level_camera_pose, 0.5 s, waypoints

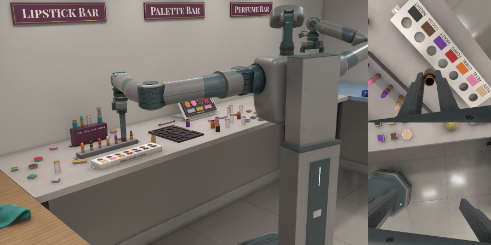R 734 314 2262, 0 100 0, 89 0 45, 128. L -302 519 1738, -1 100 0, 15 0 -99, 23. Base. Camera 622, -1 26 97, 100 3 0
R684578816500600500589500545128 L424630684499600500515500401023 B500500500

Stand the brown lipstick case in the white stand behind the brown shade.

L444632691500600500495500400000
